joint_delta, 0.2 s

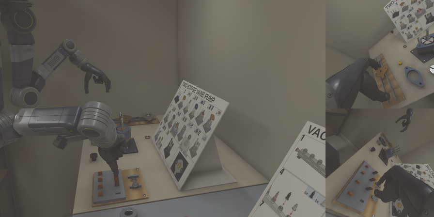R joints 30 7 -1 89 44 -101 -115, 397 -232 927, 26 7 -96, 2 100 8, 5, tips 15 32 124, 16 61 126, 6 43 75, -10 40 66, -22 39 59. L joints 33 -1 11 125 25 -95 -35, 349 343 1052, 1 0 -100, -100 0 -1, 81, tips 15 1 124, 24 -95 126, 7 -95 126, -10 -40 66, -22 -39 60. Torso joints 752. Base. Camera 383 -959 1308, 21 94 -27, 97 -22 -2

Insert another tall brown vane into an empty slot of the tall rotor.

R500493501473494527476501t500500500i500500500m500501500r500500500l500500499 Lt500501500m500500500r500500500l501500499 B500500500
